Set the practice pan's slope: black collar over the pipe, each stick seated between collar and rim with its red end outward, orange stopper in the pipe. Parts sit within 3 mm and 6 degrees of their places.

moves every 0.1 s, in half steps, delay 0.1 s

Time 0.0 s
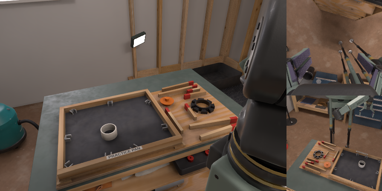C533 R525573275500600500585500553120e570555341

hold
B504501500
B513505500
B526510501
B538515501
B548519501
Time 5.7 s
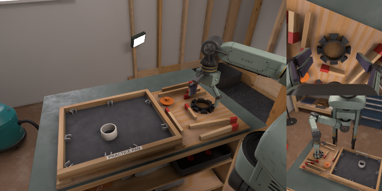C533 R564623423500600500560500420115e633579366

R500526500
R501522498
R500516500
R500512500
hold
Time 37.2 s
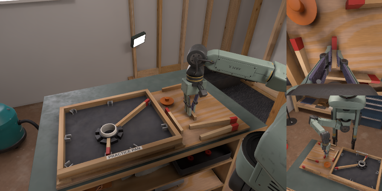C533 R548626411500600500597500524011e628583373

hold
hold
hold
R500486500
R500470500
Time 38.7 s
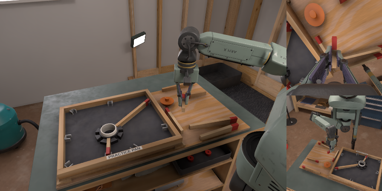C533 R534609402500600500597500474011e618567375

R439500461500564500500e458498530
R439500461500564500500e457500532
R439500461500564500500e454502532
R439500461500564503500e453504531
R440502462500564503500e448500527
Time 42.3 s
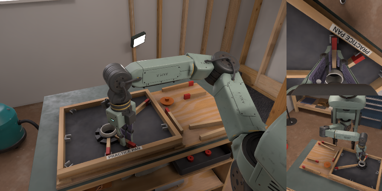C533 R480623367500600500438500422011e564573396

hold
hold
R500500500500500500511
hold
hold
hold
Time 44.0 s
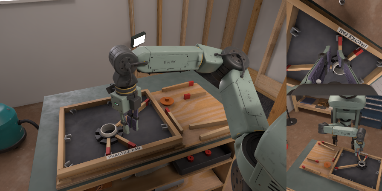C533 R486611371499600501432500427018e572568394

R588502560498532499500e596518490
R594506565498534499500
R594512565500534500500
R590516561501532498500
R582518555501530498500
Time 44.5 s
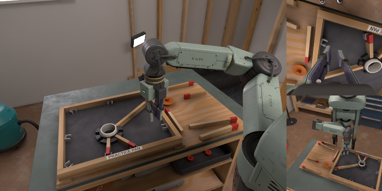C533 R512613389499600500412499452018e602573388

R567520544500524497500
R554518536500518497500
R534512524501512498500
R521508515500508500500
R508504507500504500500
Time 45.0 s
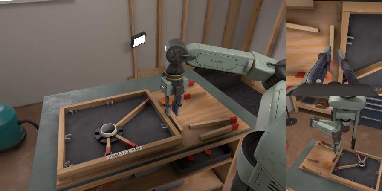C533 R526617398500600500405500469018e614577383

R503502503
hold
hold
R499508502
R499518502
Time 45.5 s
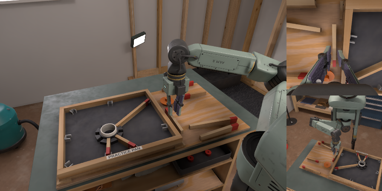C533 R527617399500600500405500470018e614577383

R500526500
R500528500
R500526500
R500524500e503520505
R500518500e502516504
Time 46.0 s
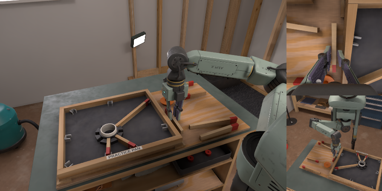C533 R527625399500600500405500470018e615581384

R500512500
hold
hold
R500500500500500500482
hold
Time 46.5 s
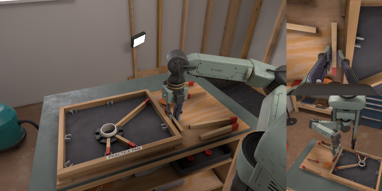C533 R527626399500600500405500470017e615582384

hold
hold
hold
hold
hold
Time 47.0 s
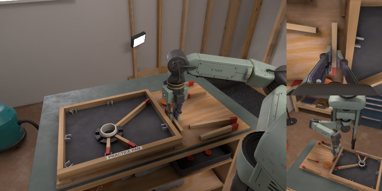C533 R527626399500600500405500470011e615582384

hold
hold
hold
R500486500
R500470500
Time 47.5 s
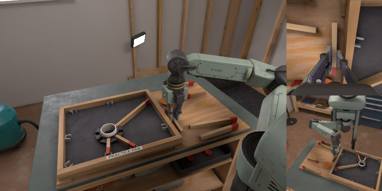C533 R527625399500600500405500470011e615581384

R498452499
R497442497500498500500
R490440494500490500500
R478446489500482500500
R463464482500472500500
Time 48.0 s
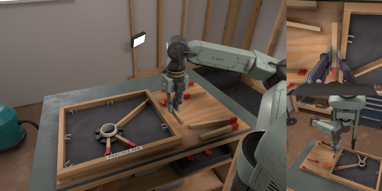C533 R525611398500600500407500463011e611575384

R450484475500462500500
R434496467500452500500
R420500461500440500500
R413500457500434500500
R413500454500434500500
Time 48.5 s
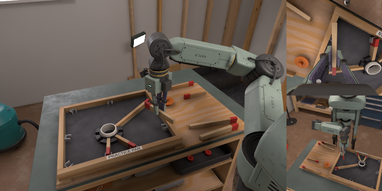C533 R506609389500600500435500424011e592574392

R410500452499432502500
R408500453499430502500
R410500454500430503500e398516518
R412500456500432503500
R412502456500432500500e403494496
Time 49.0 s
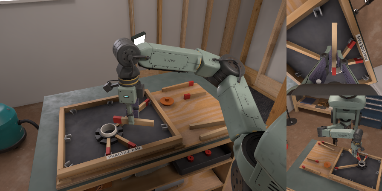C533 R482609376500600500494500400011e565576398

R410504454500432500500e411480484
R410506454500432503500
R412510456500434503500
R416514457499436502500
R423516460499442502500
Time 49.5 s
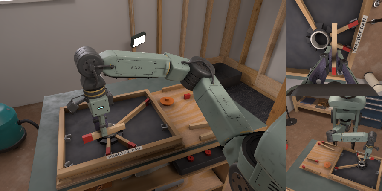C533 R457611364501600499555499416011e539576393

R439516469500452503500
R451516477502462501500
R466512484502476501500
R479508490499486502500
R493504496499494502500
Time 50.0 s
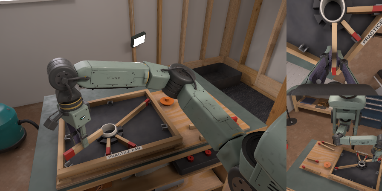C533 R446614358500600500578500437011e527579389

hold
R500500500
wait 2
R500504500
R500510500
R500516500
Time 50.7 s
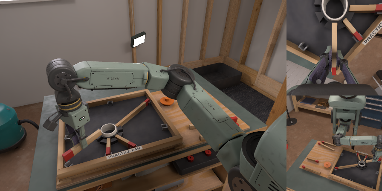C533 R445615358500600499578500438011e526579389

R500518500
R500516500
R500516500
R500516500
R500514500
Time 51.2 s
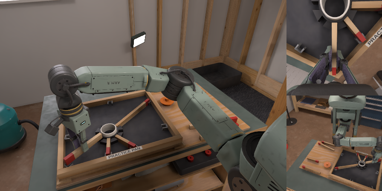C533 R445619358500600500578500438011e527582390

R500512500
R502512501
R502510501
R500508500
hold
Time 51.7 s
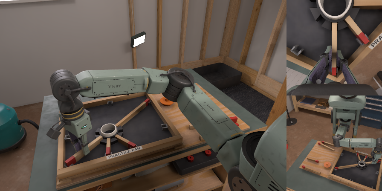C533 R445623358500600499578500438011e527583391

hold
hold
R500500500500500500511
hold
hold
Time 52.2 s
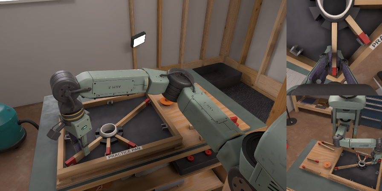C533 R445623358500600499578500438017e527583391

hold
hold
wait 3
R500488500
R500472500
R503458500
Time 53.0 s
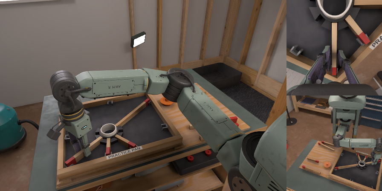C533 R445622358500600499578500438022e527582390

R507450501500500500503
R519454503500502500500
R534468506500504500500
R555482510500508500500
R572494514500510500500
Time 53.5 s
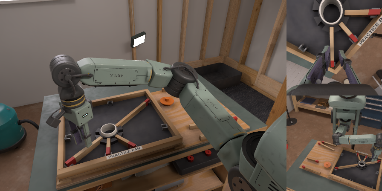C533 R451611358499600500577500436025e533577391

R591498517500512500500e590488527
R608500519500516500500e612476523
R618500519498516499500e618482517
R619502521500516497500
R618502522500516497500
